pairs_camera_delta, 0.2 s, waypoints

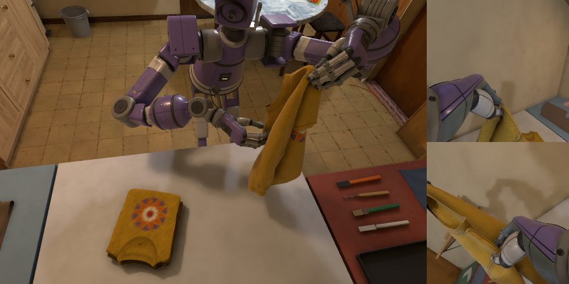R 163 -33 783, 99 3 17, 8 79 -61, 11, tips 15 33 124, 21 59 125, 4 59 125, -12 56 122. L 222 -145 565, -75 56 35, 0 -53 85, 0, tips 16 -40 125, 22 -52 126, 6 -48 126, -12 -47 122. Base. Camera 1695, 5 -62 -79

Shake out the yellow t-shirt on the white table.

R: position x=+0 y=+0 z=+0 grip=-7 thumb thumb_x=+0 thumb_y=+4 thumb_z=+0 index index_x=+0 index_y=-5 index_z=+0 middle middle_x=+0 middle_y=-5 middle_z=+0 ring ring_x=+0 ring_y=-5 ring_z=+0 | L: position x=+0 y=+0 z=+0 thumb thumb_x=+3 thumb_y=-35 thumb_z=-18 index index_x=-3 index_y=+21 index_z=-10 middle middle_x=+0 middle_y=+11 middle_z=-6 ring ring_x=+0 ring_y=+0 ring_z=+0 | base forward=+0 left=+0 turn_left=+0.0
